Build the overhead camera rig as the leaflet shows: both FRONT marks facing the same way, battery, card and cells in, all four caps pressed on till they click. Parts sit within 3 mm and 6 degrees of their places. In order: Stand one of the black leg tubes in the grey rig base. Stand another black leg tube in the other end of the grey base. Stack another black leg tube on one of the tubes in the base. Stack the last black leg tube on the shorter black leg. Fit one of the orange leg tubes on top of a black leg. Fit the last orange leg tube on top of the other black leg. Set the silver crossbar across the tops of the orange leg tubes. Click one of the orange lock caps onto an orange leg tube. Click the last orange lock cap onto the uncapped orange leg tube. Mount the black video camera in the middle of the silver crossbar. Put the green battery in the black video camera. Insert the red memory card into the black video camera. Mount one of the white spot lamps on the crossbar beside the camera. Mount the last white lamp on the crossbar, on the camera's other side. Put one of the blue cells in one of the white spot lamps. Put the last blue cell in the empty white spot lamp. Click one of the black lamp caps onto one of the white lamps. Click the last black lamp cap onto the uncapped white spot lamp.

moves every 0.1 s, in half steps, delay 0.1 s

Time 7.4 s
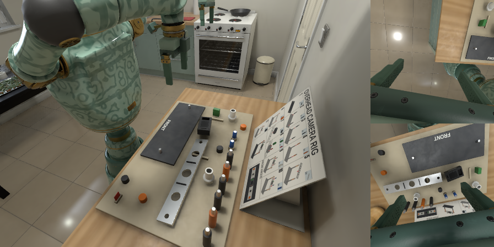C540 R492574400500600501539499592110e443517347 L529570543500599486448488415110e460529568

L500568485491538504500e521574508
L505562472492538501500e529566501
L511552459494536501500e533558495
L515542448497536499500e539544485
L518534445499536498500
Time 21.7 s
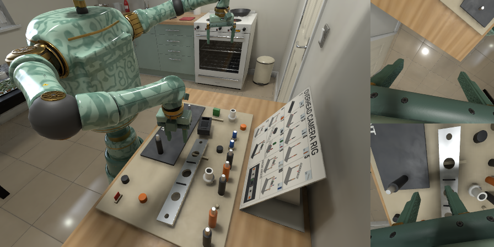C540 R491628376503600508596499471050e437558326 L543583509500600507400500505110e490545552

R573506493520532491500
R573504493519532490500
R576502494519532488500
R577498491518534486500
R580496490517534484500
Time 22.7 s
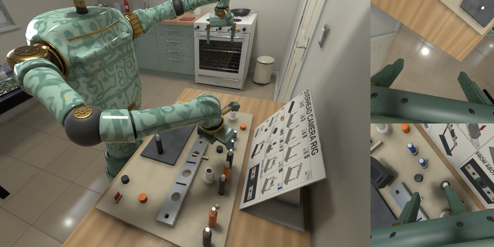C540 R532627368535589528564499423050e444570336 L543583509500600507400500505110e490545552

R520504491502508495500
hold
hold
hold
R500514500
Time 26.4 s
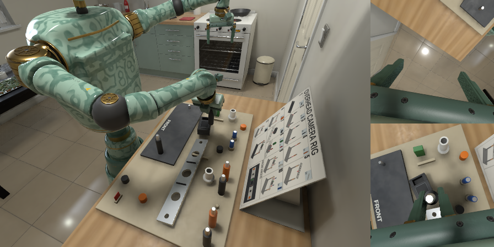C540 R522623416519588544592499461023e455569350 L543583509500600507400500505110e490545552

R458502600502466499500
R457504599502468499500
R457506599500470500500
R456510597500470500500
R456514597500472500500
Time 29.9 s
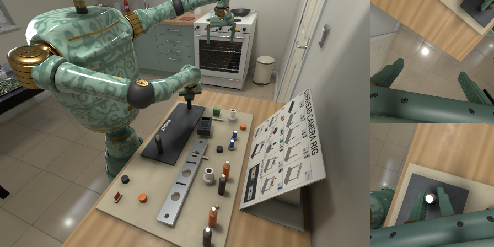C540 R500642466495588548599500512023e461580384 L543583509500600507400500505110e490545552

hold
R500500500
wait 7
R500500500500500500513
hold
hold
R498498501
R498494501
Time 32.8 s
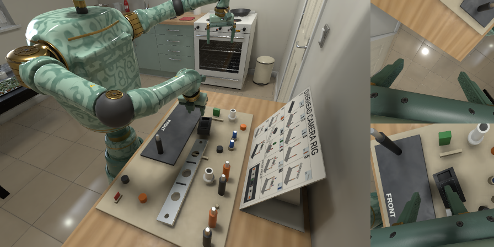C540 R509631420515593535592500460050e454569348 L543583509500600507400500505110e490545552

R520502409493538505500
R520502409492538506500
R517500408492536506500
R519498407493536505500
R519498407493538505500
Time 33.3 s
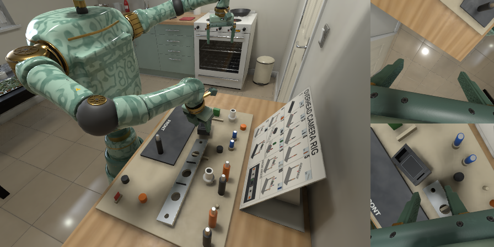C540 R514632395521595522573500431050e448566339 L543583509500600507400500505110e490545552

R521496406494538507500
R520494404494538507500
R521490400494538507500
R521486396494538507500
R522484393496536506500
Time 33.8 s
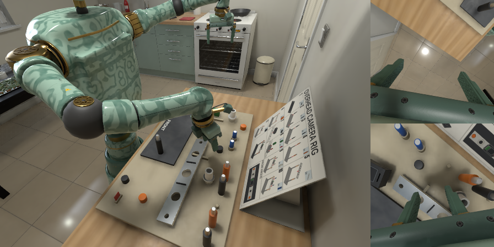C540 R519631370521597510545500411050e444563334 L543583509500600507400500505110e490545552

R521484396497534508500
R519484401498530505500
R516490415497524503500
R511500443499516503500
R507508471499508503500
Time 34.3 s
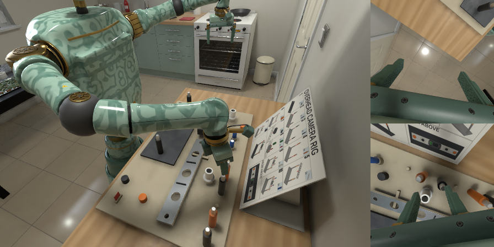C540 R524628341516599502516499401050e445561334 L543583509500600507400500505110e490545552

R502508490
hold
hold
R498502501
R500516500
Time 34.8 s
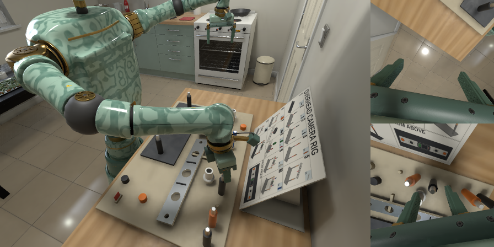C540 R525629339515599501514499401050e446561335 L543583509500600507400500505110e490545552

R500534500
R501542502501502497500
R498542501
R498540501
R498540501
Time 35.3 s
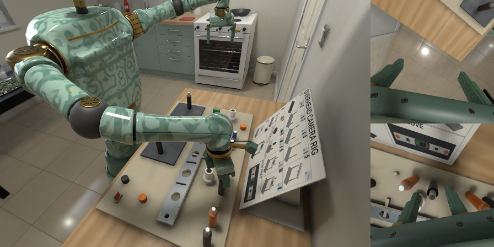C540 R525638339516599502513500401050e446567337 L543583509500600507400500505110e490545552

R500534500
R500526500
R500512500
R498504501
hold
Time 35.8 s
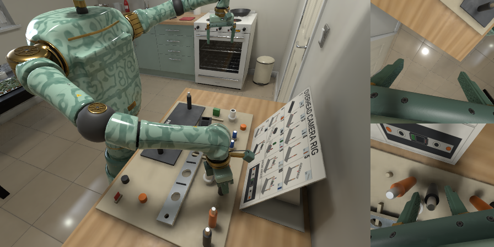C540 R525645339516599502513500401050e447571339 L543583509500600507400500505110e490545552

hold
R500498500500500500462
hold
hold
hold
hold
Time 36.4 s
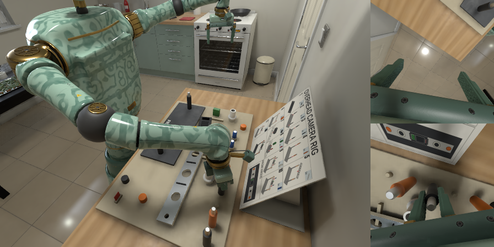C540 R525645339516599502513500401023e447571339 L543583509500600507400500505110e490545552

hold
R498478501
R496456500500502500500
R478434500500508500500
R458424505501514502500
R438424513501520502500e448460444
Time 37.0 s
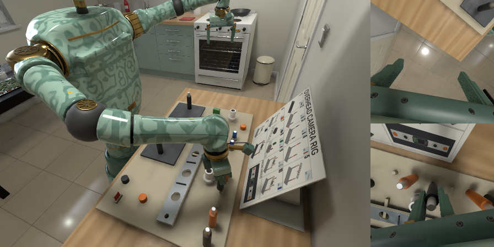C540 R521633340517599501507499400023e442563332 L543583509500600507400500505110e490545552

R428430524501526502500
R424438536501528502500
R423450550501530502500
R427460564501532502500
R428468572501532502500
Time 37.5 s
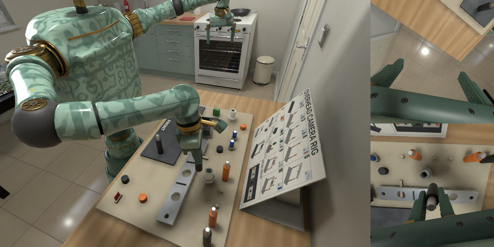C540 R502618351517599496482500402023e430556321 L543583509500600507400500505110e490545552

R431476577501532502500
R431484577501532502500
R431488579501532502500
R430490580501530502500
R426492577501528502500
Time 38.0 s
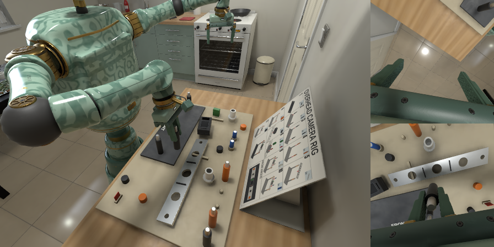C540 R486614369515599493457500410023e429554321 L543583509500600507400500505110e490545552

R425494573501526502500
R431498562501522502500
R442500548501516502500
R461504532500510500500
R476506519500506500500
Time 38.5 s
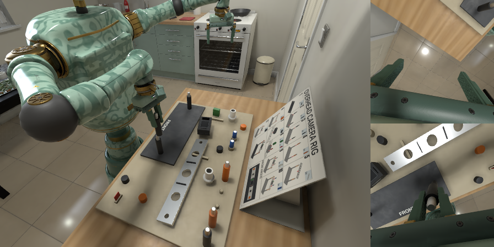C540 R469613385513599490440500420023e435555325 L543583509500600507400500505110e490545552

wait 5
R498500501
hold
hold
hold
R500500500
R500504500
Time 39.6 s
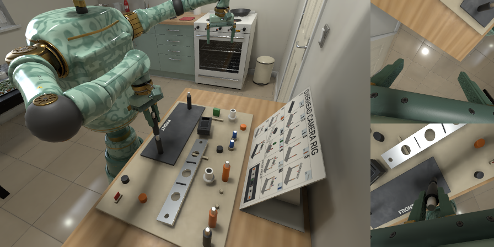C540 R468614386513599490439500421023e435556325 L543583509500600507400500505110e490545552

R498510501
R498510501
R500510500499500498500
R500510500
R498510501
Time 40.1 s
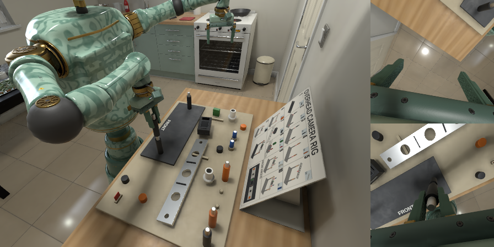C540 R468616387513599490439500421023e435557325 L543583509500600507400500505110e490545552

R498510501
R498510501
R500512500
R500514500
R498516501
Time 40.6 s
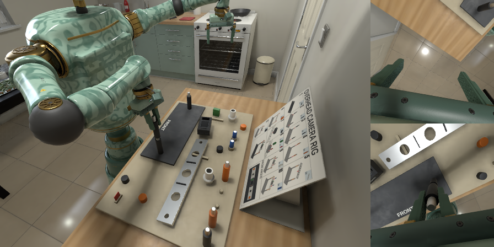C540 R468618387514598489439500421023e436559326 L543583509500600507400500505110e490545552

R498518501
R498518501
R499516498
R499516498
R498516501
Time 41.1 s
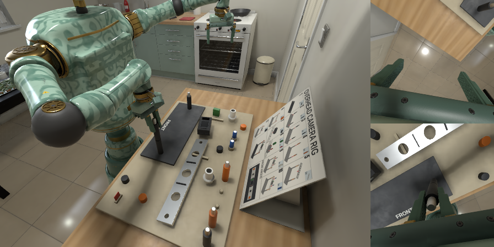C540 R468621387514598489439500421023e435561326 L543583509500600507400500505110e490545552

R498516501
R500518500
hold
R499500498
hold
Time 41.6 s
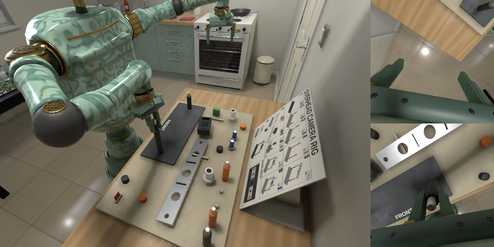C540 R468622387514598489439500421023e435561326 L543583509500600507400500505110e490545552

R500500500
hold
hold
hold
R498500501500500500513
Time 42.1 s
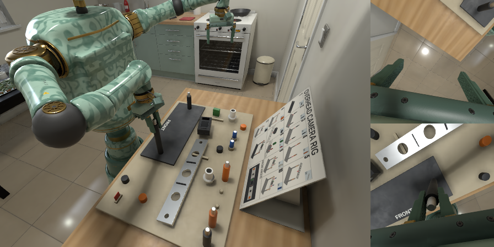C540 R468622387514598489439500421023e435561326 L543583509500600507400500505110e490545552

hold
hold
hold
R499492498
R500474500
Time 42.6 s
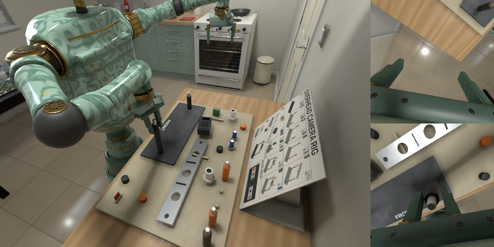C540 R468621387514598489439500421036e435561326 L543583509500600507400500505110e490545552

R500458500
R500452500
R509456492
R528472475500502500500
R547492452499504498500
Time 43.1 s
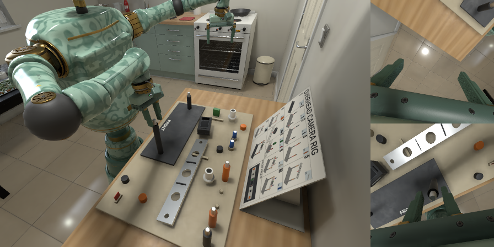C540 R469611385514598489439500421036e435555325 L543583509500600507400500505110e490545552

R557508430497506497500
R558518417497506497506
R554524412496508495500
R550528407496508495500
R544530405496508495500
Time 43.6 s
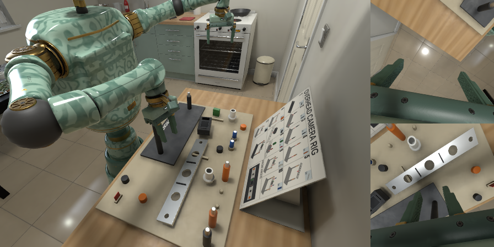C540 R484615366515598486434499425042e429555320 L543583509500600507400500505110e490545552

R542532404496510495500
R539532403495510493500
R537530402495510493500
R534528401496510495500
R533524399496510495500
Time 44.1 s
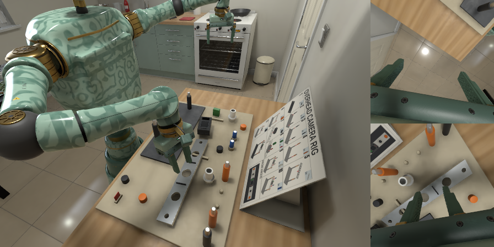C540 R495624337517597481427499431042e422560317 L543583509500600507400500505110e490545552

R534520396496508495500
R534514396495508493500
R535510398494508496500
R535504403494508496500
R533496410496506495500
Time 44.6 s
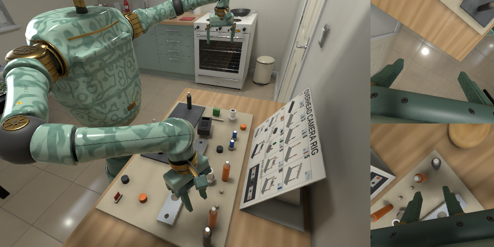C540 R503628313518595477423499436042e422562317 L543583509500600507400500505110e490545552

R528496427497504497500
R519500453
R510506478497502499500
hold
hold
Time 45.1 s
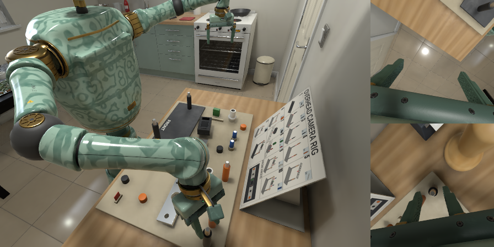C540 R508628299519595474421499439042e427563320 L543583509500600507400500505110e490545552

hold
hold
R501514502
R501530502
R499536503
R498534501
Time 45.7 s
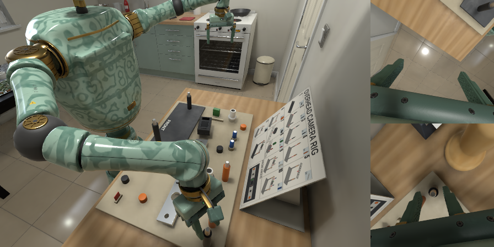C540 R508632299519595474421499439042e428566321 L543583509500600507400500505110e490545552

R498534501
R500534500
R500534500
R501530502
R498524501499500498500
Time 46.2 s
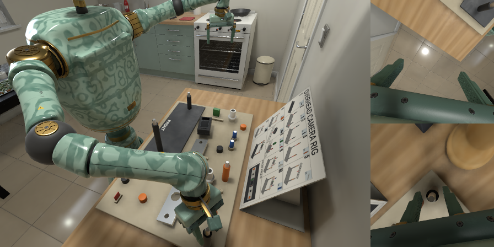C540 R508642299519595474421499439042e429571323 L543583509500600507400500505110e490545552

R500518500
R498510501
hold
hold
hold
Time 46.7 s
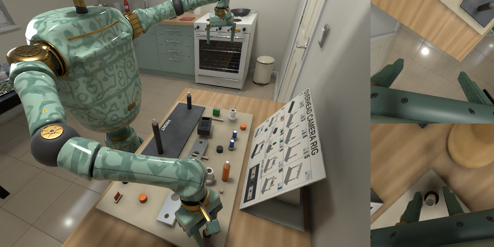C540 R508645299519594474421499439042e429572323 L543583509500600507400500505110e490545552

R500498500502500499470
hold
R499500498500500500500
hold
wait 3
R498478501
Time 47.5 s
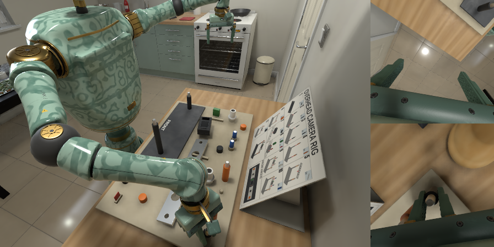C540 R508645299520595474421500439023e429572323 L543583509500600507400500505110e490545552

R496454506500496500500
R487438525500490500500
R475438550500484500500
R470446573501478502500
R470460593501474502500
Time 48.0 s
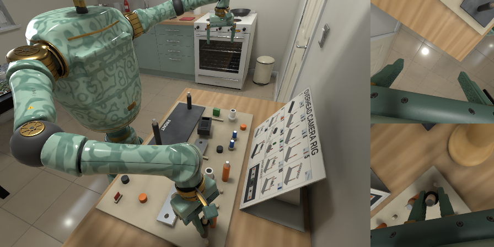C540 R505632306522594475426500432023e422565318 L543583509500600507400500505110e490545552

R475472606501470502500
R480478611501468502500
R484482611503468501500
R487486612502466499500e513488505
R490488615500464500500
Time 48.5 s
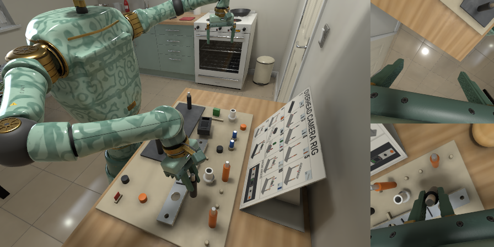C540 R500625334528594483448500415023e420561316 L543583509500600507400500505110e490544552

R495490615501462502500
R496492614501462502500
R499490611502462499500
R500492608502462499500
R500492608500460500500
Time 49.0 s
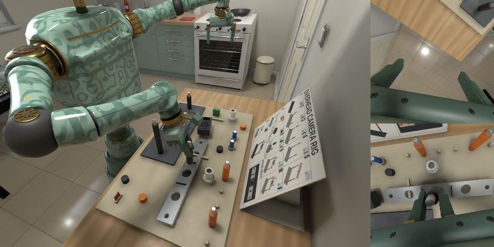C540 R499623364532594493479500402023e430560322 L543583509500600507400500505110e490544552

R501492606500462500500
R501490606502462499500
R502490608502462499500
R502492608500462500500
R504492607500462500500
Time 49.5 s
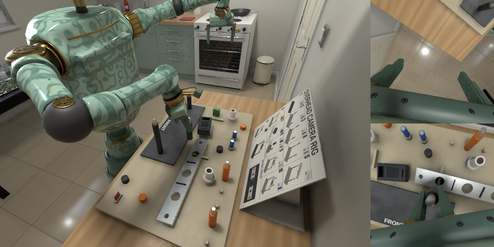C540 R500621389533594503511500401023e440560330 L543583509500600507400500505110e490544552

R505490609500462500500
R503488610502462499500
R503488610502464499500
R504486611502464499500
R504486611500464500500
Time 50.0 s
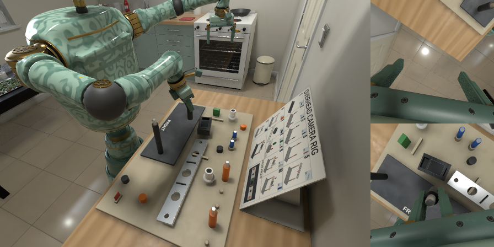C540 R502619418529594514544500410023e454560346 L543583509500600507400500505110e490544552

R502484612500466500500
R501482610501468497500
R499480609501470497500
R496480608502474499500
R493484596502478499500
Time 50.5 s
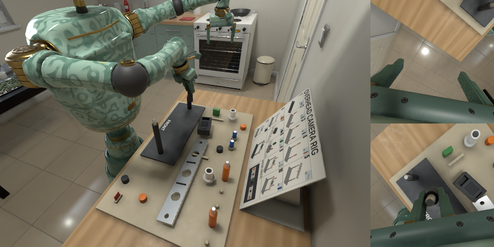C540 R503614450523594523571499430023e464557374 L543583509500600507400500505110e490544552

R493488581502482499500
R492496553500488500500
R493504529500492500500
hold
R498502501
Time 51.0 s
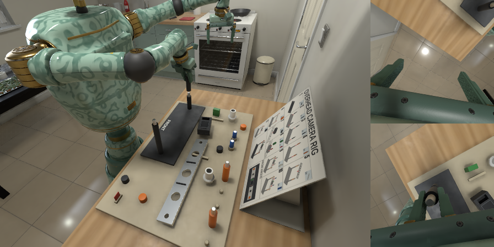C540 R501613466520594526579500439023e465557385 L543583509500600507400500505110e490544552

hold
hold
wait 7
R499502498
R498506496
R498508496501500502500
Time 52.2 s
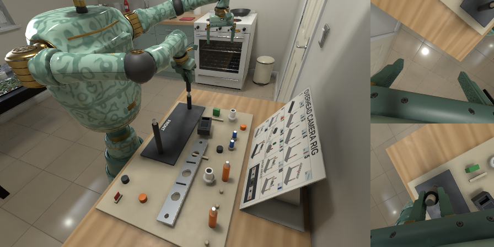C540 R501614466520594526579500439023e465557385 L543583509500600507400500505110e490544552

R499510498
R499510498
R498508501
R498508501
R500510500
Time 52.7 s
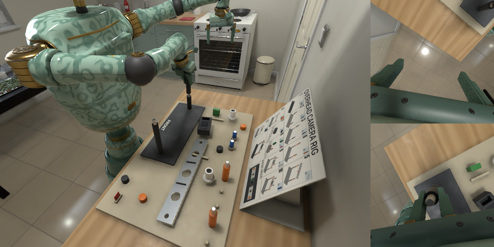C540 R501617466519594526579501439023e465559384 L543583509500600507400500505110e490544552

R499510498
R497512499
R498514501
R498516501
R499516498
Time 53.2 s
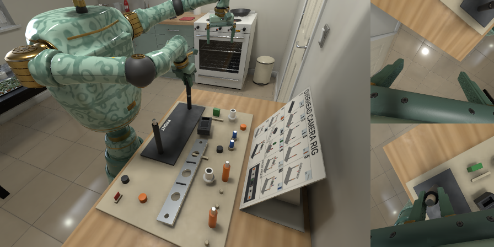C540 R501619466520594527579500439023e465560384 L543583509500600507400500505110e490544552

R499514498
R500514500
R498516501
R498516501
R499516498
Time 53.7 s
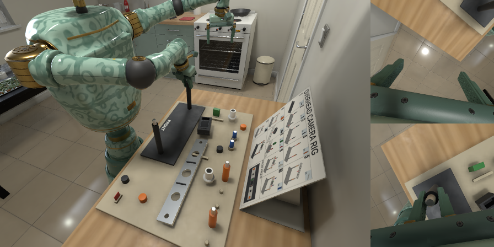C540 R501621466520594527579500439023e465562385 L543583509500600507400500505110e490544552

R499518498
hold
R500518500
hold
R500500500500500500500
hold
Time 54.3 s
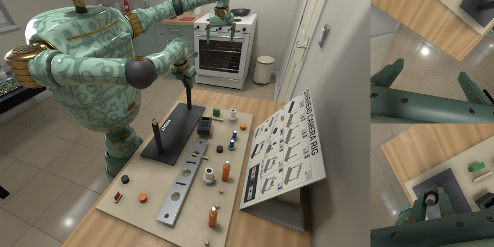C540 R501621466520594527580500439023e465562384 L543583509500600507400500505110e490544552

hold
hold
hold
hold
R500500500500500500513
hold
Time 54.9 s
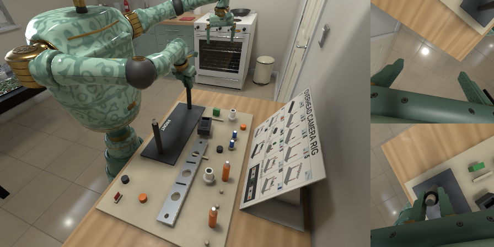C540 R501621466520594527580500439023e465562384 L543583509500600507400500505110e490544552

hold
hold
R497496499
R497480499
R497460499
R499442498
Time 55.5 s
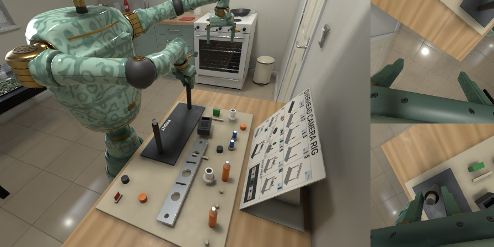C540 R501620466520594527580500439036e465561384 L543583509500600507400500505110e490544552

R499436492
R499446466498502501500
R501462436498506501500
R509486409499514503500
R517506391497522503514
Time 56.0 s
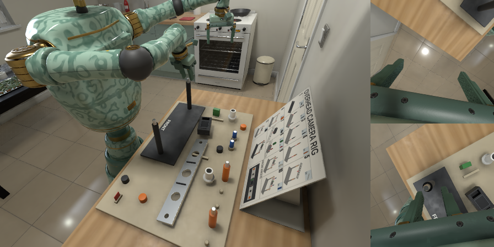C540 R501606456521594525578500437036e464552373 L543583509500600506400500505110e490544552

R521522387497528503500
R527530389495530504500
R530534392495532504500
R533534393496536506500
R535534392496538506500
